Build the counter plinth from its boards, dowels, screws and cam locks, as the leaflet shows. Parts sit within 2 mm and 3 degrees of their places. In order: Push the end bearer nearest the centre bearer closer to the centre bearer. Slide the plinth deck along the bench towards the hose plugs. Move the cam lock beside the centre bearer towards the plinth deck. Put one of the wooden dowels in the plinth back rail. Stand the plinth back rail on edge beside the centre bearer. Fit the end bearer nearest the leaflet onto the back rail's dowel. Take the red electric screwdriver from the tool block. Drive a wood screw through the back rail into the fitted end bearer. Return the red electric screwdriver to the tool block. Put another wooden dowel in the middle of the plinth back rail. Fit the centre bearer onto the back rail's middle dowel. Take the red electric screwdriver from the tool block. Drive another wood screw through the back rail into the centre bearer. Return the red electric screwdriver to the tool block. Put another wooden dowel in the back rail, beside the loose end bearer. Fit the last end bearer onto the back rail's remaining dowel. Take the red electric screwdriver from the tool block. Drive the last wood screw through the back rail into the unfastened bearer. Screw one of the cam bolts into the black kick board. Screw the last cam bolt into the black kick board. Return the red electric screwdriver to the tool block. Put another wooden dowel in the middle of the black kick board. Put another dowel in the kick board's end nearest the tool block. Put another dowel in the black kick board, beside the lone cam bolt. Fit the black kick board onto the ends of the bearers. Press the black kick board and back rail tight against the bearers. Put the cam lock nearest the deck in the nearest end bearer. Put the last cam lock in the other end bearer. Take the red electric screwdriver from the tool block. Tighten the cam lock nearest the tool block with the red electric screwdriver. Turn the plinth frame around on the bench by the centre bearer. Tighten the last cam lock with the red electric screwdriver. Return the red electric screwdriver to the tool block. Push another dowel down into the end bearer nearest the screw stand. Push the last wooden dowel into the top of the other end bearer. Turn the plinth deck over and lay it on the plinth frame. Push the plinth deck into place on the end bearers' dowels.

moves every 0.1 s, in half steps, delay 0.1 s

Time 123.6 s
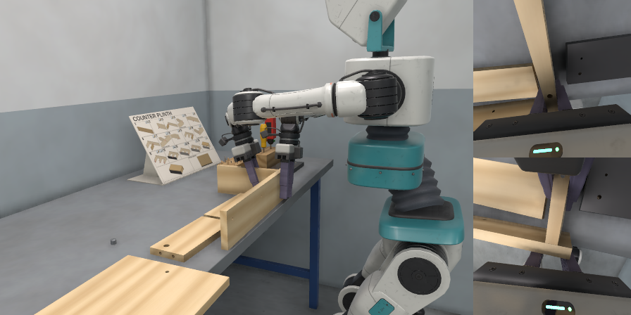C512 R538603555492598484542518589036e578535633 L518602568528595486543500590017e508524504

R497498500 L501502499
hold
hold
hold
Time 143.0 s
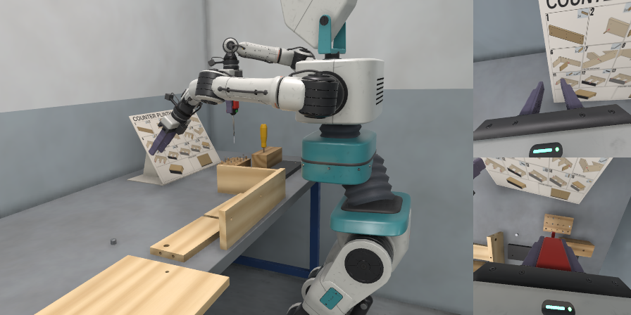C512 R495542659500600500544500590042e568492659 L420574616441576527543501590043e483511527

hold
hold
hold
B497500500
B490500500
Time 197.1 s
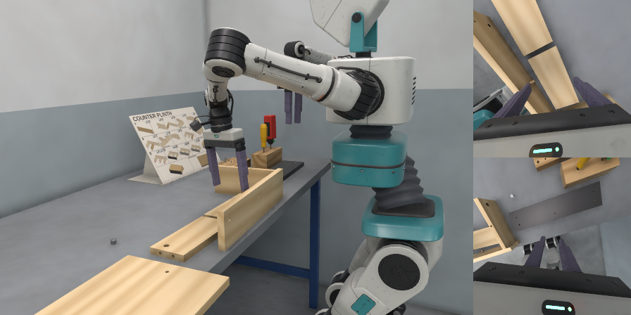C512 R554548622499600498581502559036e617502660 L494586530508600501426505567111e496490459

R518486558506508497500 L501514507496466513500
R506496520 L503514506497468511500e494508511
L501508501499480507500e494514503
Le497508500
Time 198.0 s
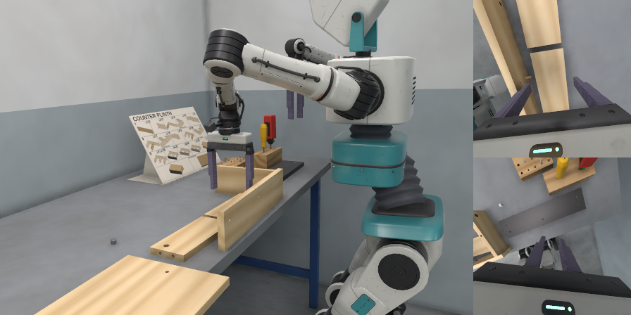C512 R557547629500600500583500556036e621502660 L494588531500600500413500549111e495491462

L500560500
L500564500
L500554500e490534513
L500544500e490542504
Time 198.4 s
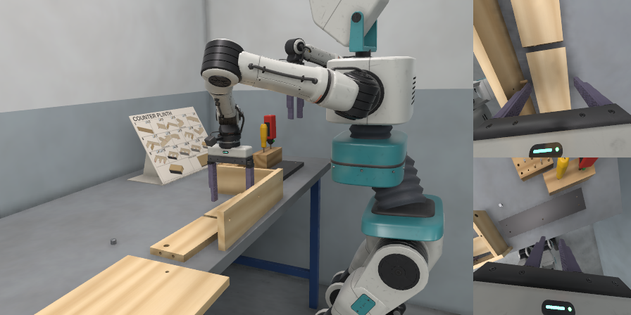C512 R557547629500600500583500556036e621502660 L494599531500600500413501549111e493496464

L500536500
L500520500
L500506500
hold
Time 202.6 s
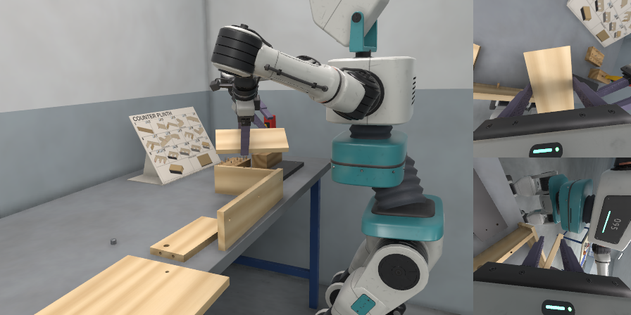C512 R524545576547555431527417452042e566501636 L504556553496587549495450587099e501491445

R472498463496530479500
R473498465496528482500
R483498480499518490500
R494500494500506497500
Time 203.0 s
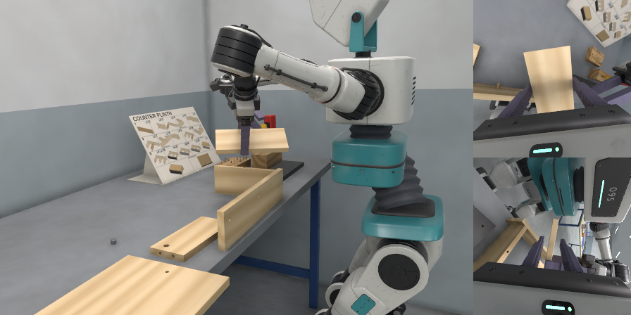C512 R519544569540547422506413451042e565503636 L504556553496587549495451587099e501491445

R500500500
hold
hold
hold
R510514479
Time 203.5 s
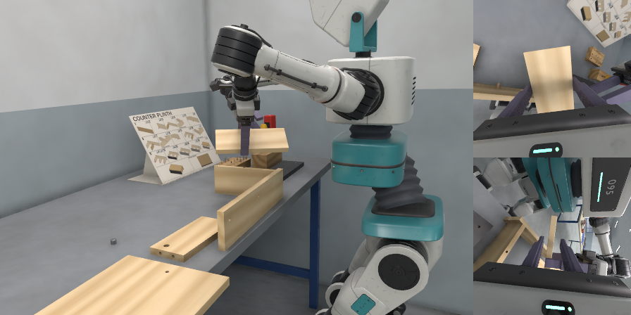C512 R518544568539547421504413451042e565503636 L504556553496587549495451587099e501491445

R519528459500500503500
R524532451
R524530451
R524530451
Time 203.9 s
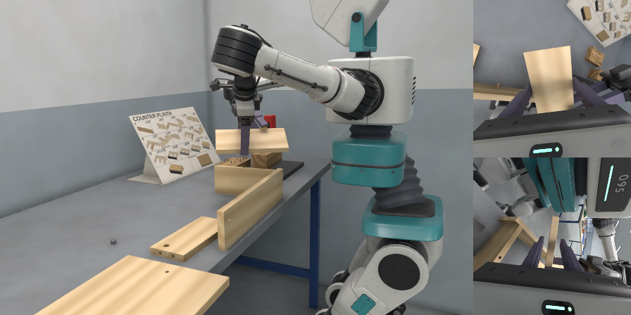C512 R523551558539547421505413451042e566505637 L504556553496587549495451587099e501491445

R526530449
R526532449
R523530452
R513516470
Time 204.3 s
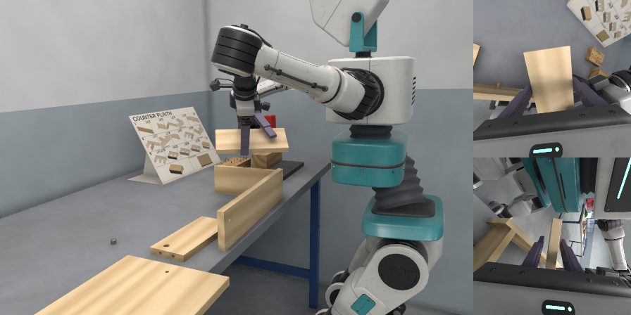C512 R528557548539547421505413451042e566507637 L504556553496587549495451587099e501491445

hold
hold
R501500501500502500460
R501500501500502500460
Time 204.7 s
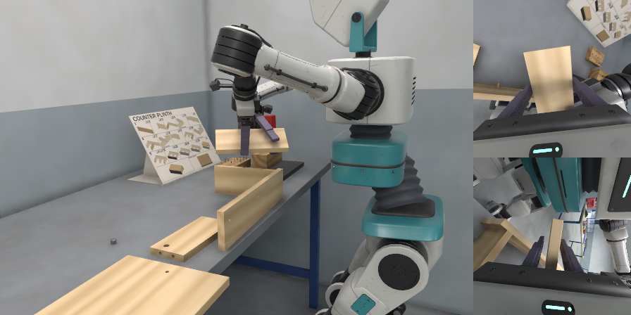C512 R529558546538547421505413451042e565508637 L504556553496587549495451587099e501491445

R500500500500500500460
hold
R500500500500500500475
hold
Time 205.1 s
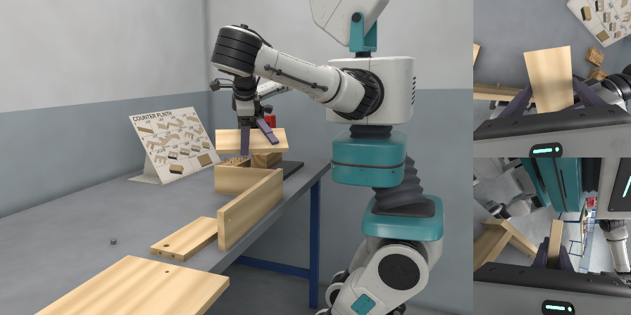C512 R529558546538547420504413451018e565508637 L504556553496587549495450587099e501491445

hold
R500500500
hold
hold
hold
hold
L500500500500500500526
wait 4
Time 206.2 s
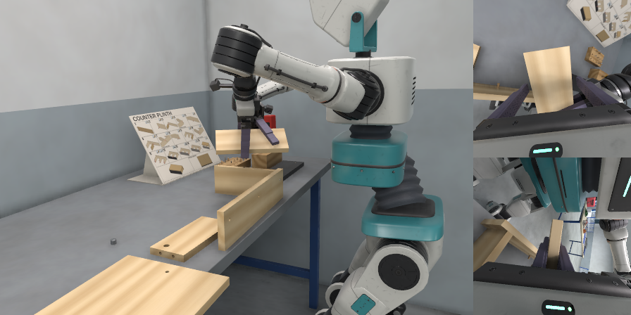C512 R529558546538547420504413451018e565508637 L504556553496587549495450587125e501491445

hold
L501494496
L500482489
L501470482
L503462477
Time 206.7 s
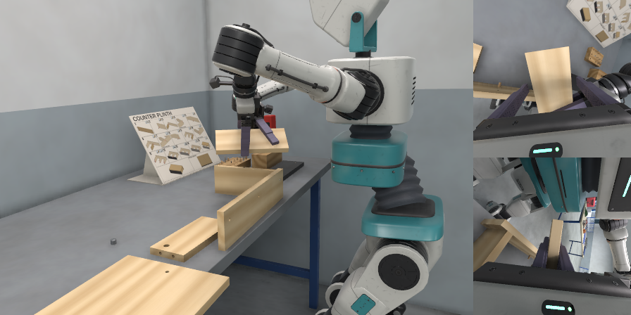C512 R529558546538547420504413451018e565508637 L504553551496587549495450587125e501491443

L503456475
L502448470
L502458476
hold
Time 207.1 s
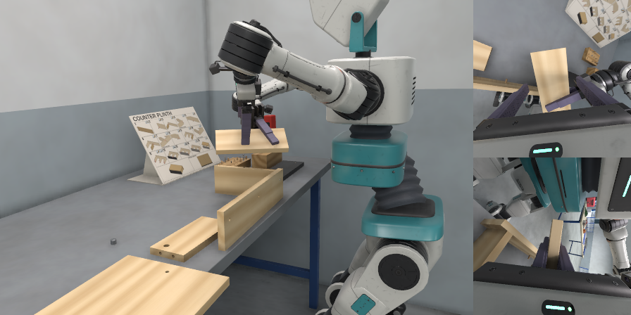C512 R529558546538547420504413451018e565508637 L505542545496587550495450587125e505490436

L499498499
L500500500
hold
L479500507500504494460
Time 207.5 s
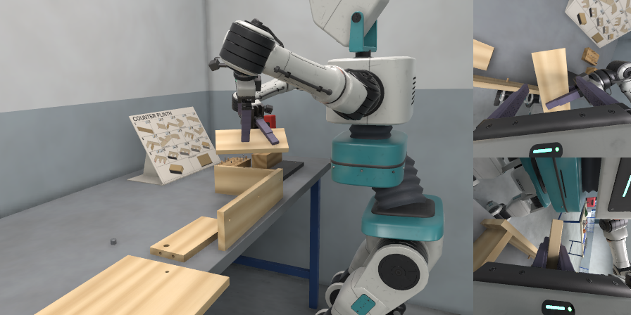C512 R529558546538547420504413451018e565508637 L505542544496587549495450587125e506490436

L438500517499510487460
L409504522497514483460e473512541
L404506525499516482500e469510556
L409518525497516480500e466518565
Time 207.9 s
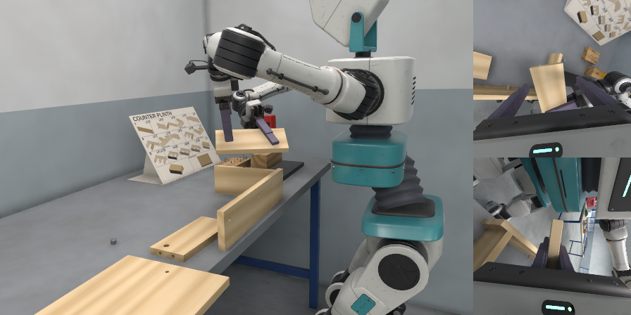C512 R529558546538547420504413451018e565508637 L490542548510587548497452588120e502492441

L418540522499518479460e464530572
L438566517499518479460
L465588507497518480460
L487600501497516480464
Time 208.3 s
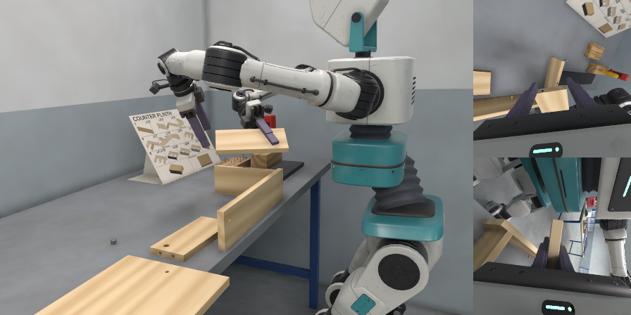C512 R529558546538547420504413451018e565508637 L475555552534584543502454589056e493502460

L500606500499514482500
L504606499497514483500
L506604497497514483500e493558552
L506580497499512487500e497540545
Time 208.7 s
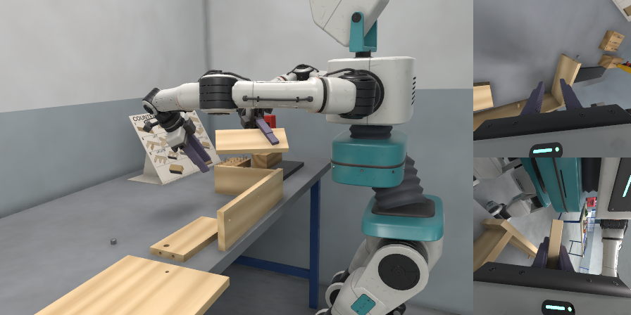C512 R529558546538547420504413451018e565508637 L475576552549579538505454589041e490512468

L501538499e500522520
Le500504503
hold
hold
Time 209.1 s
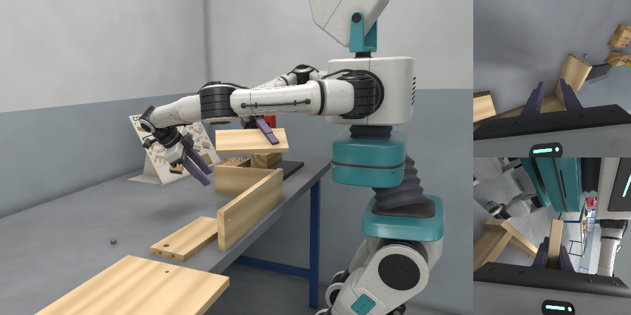C512 R529558546538547420504413451018e565508637 L475583552554577535507454589041e490518474

hold
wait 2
L497500500
hold
hold
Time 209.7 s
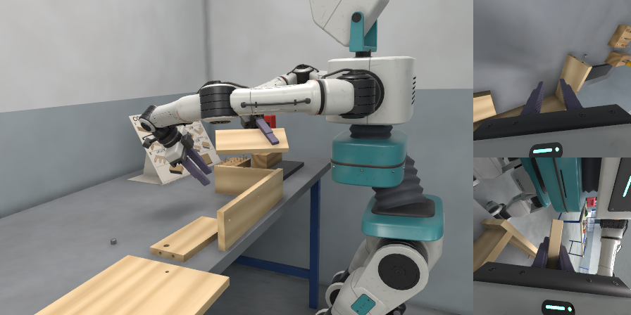C512 R529558546538547420504413451018e565508637 L475583552553577535507454589041e490518474

hold
R479486504514508497500
R456474510525516492500
R449468511530520493500
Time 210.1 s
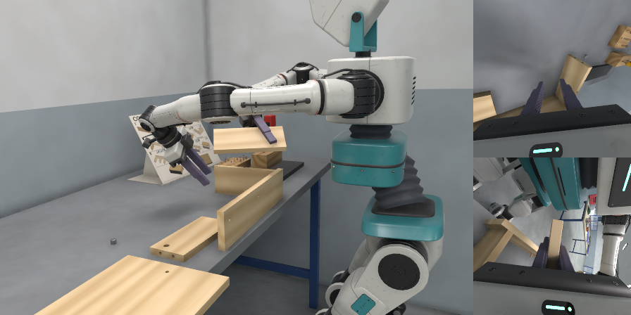C512 R526556546536551422500417445018e565506636 L475583552553577535507454589041e490518474

R450472513530520493500
R453480513528520492500
R455490511528520492500
R458506511530520490500
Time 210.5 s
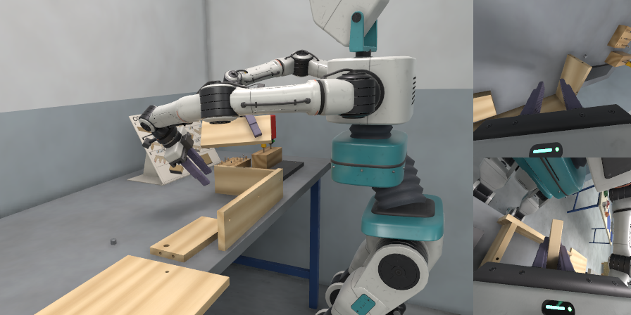C512 R515551549529565430484431429018e562494630 L475584552553577535507454589041e490518474

R463518511530518490500
R467532510530518493500e482478456
R469544511530520493500e483482458
R472552511530520493500
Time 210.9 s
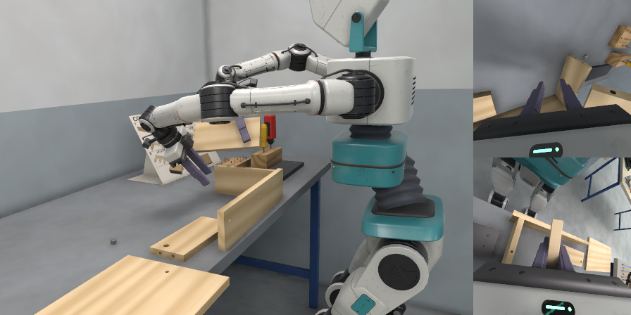C512 R507557551525578443469451419018e558489620 L475584552553577535507455589041e490518474

R472554511530520493500
R473554510530520490500
R473554510530520490500
R474556511531520492500e475526455
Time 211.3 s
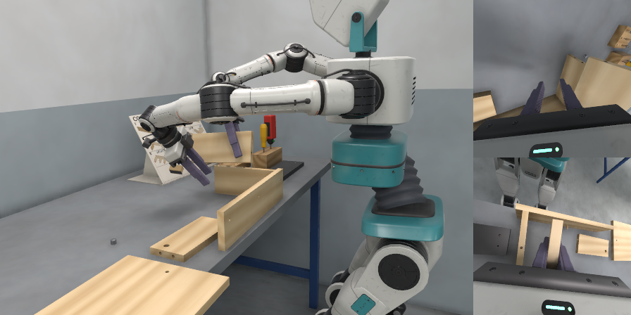C512 R500570554525588460451475417018e551491607 L475584552553577535507454589041e490518474

R474554511530518493500e476538459
R474554511530518493500e475548457
R476550510528518492500e479552453
R486530506518512496500e489532472
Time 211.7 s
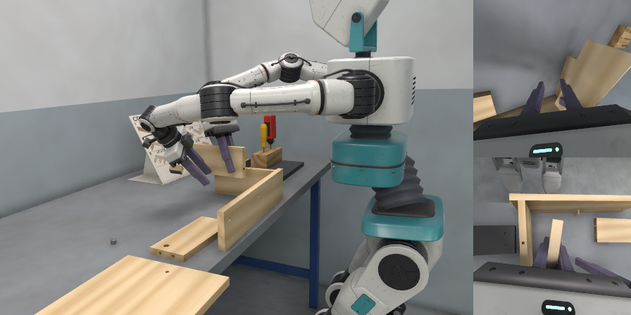C512 R496581556526593474439495421018e547498600 L475583552553577535507454589041e490518474

hold
hold
R499498501
hold
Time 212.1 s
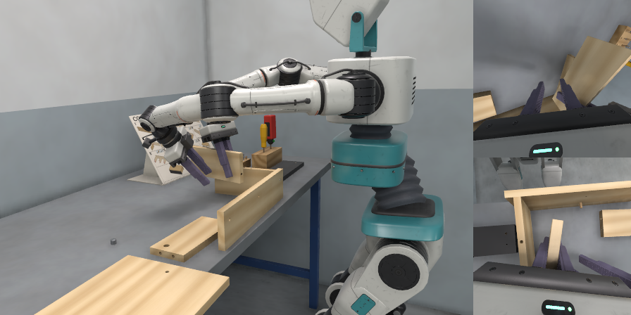C512 R495584556526594478437500423018e546503596 L475583552553577535507454589041e490518474

hold
B500500501
B500500510
B500500527
R500498497 L500500497 B500500544
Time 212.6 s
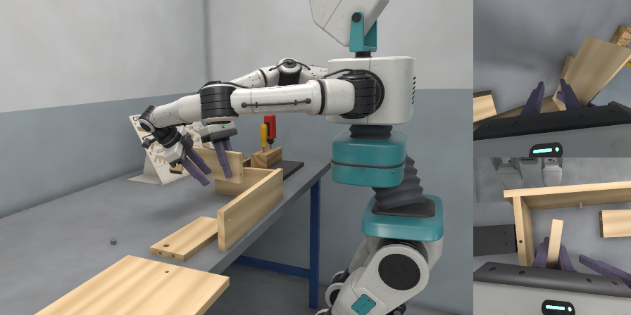C512 R494584555526594478437500422018e545503595 L475584550553577536506455589041e490518473

R499498496 B500500556
L500498497 B500500559
B500500555
B500500544
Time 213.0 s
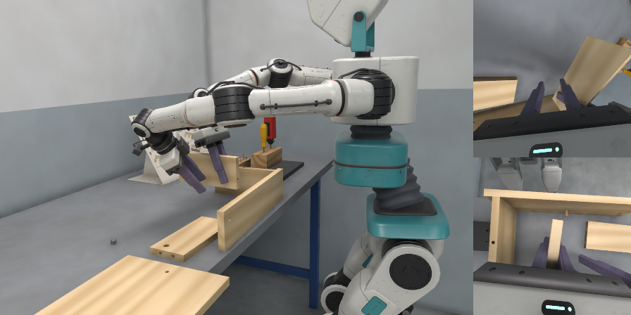C512 R491584537530594483451500413018e534503585 L472584529547577544492454589041e500518455

B500500528
hold
R500498503 L501500504499500499500
hold
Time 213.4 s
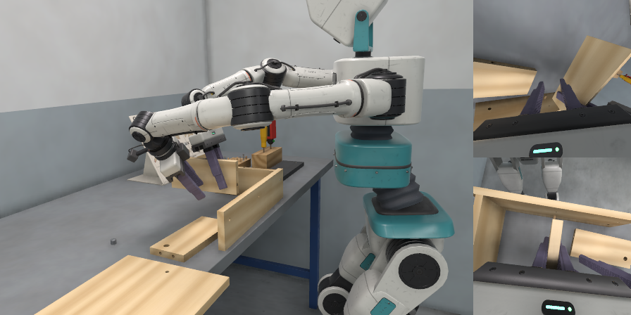C512 R490584526531594486459500409018e529503578 L472583517542577548484454587041e507518445

hold
hold
R514498540e498490555 L506458497493508510494
R527498581e504472598 L518422496487516518500
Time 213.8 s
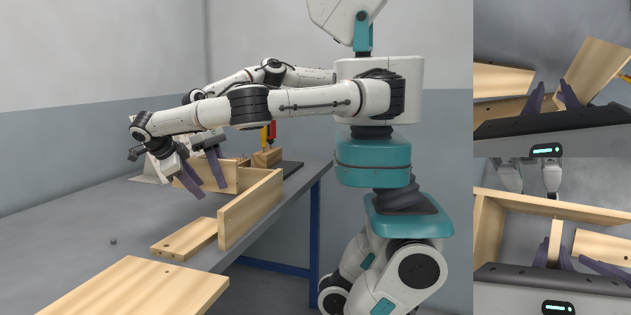C512 R490584527531594486458500409018e529503578 L472583518543577548484455588041e506518446

R529496598 L554436495486518523500
R531500593 L588476489486518523500
R527510581 L602498486487516521500
R518520564 L605502489487516518500e526464458
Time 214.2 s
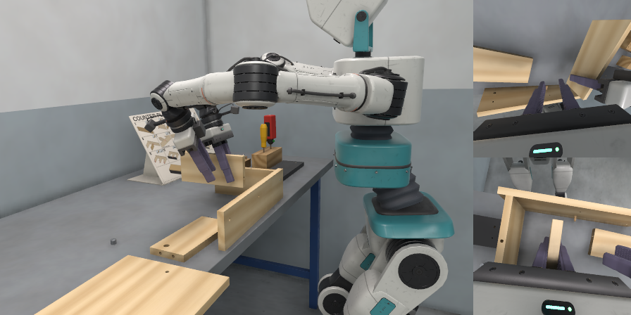C512 R496584546530594485458499409018e531497600 L483572516535587534502463593035e510506437

R499530507 L605502492487516518500
R479536445 L605504489486518520500
R471536414 L603514488486518520500
R469534409 L593528489486518520500
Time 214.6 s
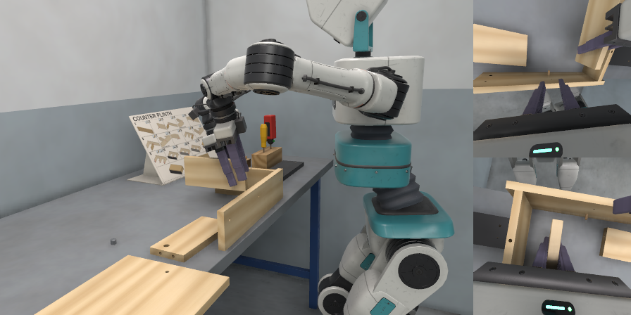C512 R496590548531594485458500409018e531500601 L506572514523595521518475595035e515499430

R468534411 L568556492484520521500e487486532
R468532416 L540584495483520523500e474496554
R479520448 L516600496484518521500
R493506482 L501598496489516517500
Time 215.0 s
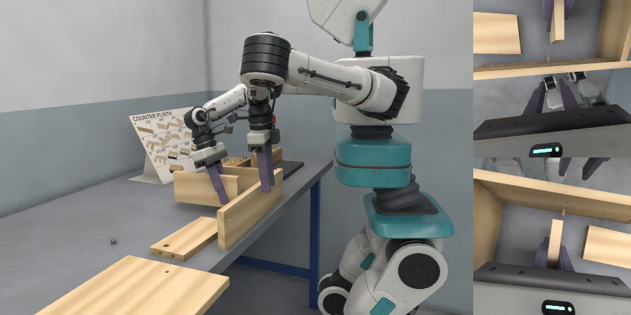C512 R490598529532594486459500409018e528513579 L521584512508599506535491593035e513496436

Re500504503 L499560499493510510500
L500520500
hold
hold
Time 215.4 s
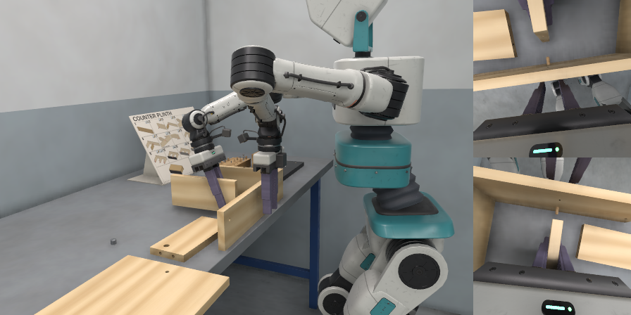C512 R489599527531594486458500409018e528515577 L522598512500600500542500591035e508501444

hold
hold
R511506492 L492514503
R521512487499500501500 L484528504
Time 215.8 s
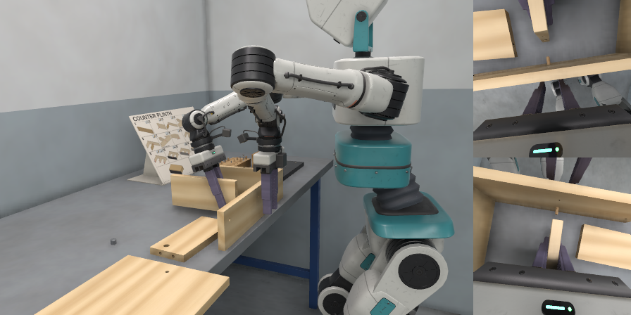C512 R489599527531594486458500409018e528515577 L521598512500600500542500591035e508501444

R521512487497500500500 L483530506
R518508490 L484522507
R514504492 L487512507
R511500494 L489504506
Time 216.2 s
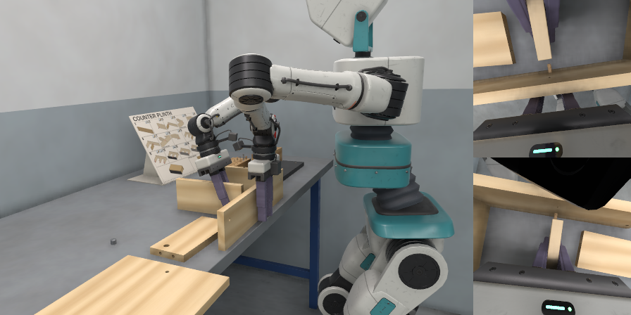C512 R494601524531594485459499409018e528514580 L518604513501600500542500591035e507504446

hold
hold
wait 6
R503502500
R504504499499502499500
